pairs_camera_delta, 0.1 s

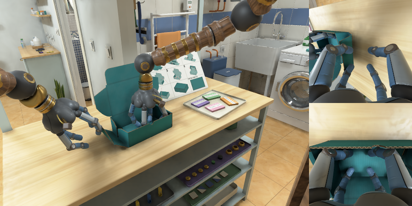R -30 96 926, 4 90 44, -99 -3 14, 69, tips 0 -44 178, 44 0 179, 0 44 179, -45 0 179. L -250 117 751, 46 59 66, -3 75 -66, 69, tips 0 44 179, 44 0 179, 0 -44 179, -44 0 179. Base. Camera 1377, -4 -90 -44

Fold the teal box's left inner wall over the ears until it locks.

R: position x=+1 y=+4 z=+1 rotation rx=-0.1 ry=+0.1 rz=-0.3 grip=+2 thumb thumb_x=+0 thumb_y=+0 thumb_z=+0 index index_x=+2 index_y=+0 index_z=+1 middle middle_x=+0 middle_y=+2 middle_z=+1 ring ring_x=-3 ring_y=+1 ring_z=+1 | L: position x=+15 y=-3 z=+10 rotation rx=-0.4 ry=-0.2 rz=+0.3 grip=+1 thumb thumb_x=+0 thumb_y=+0 thumb_z=+0 index index_x=+0 index_y=+0 index_z=+0 middle middle_x=+0 middle_y=+0 middle_z=+0 ring ring_x=+0 ring_y=+0 ring_z=+0 | base forward=+0 left=+0 turn_left=+0.0
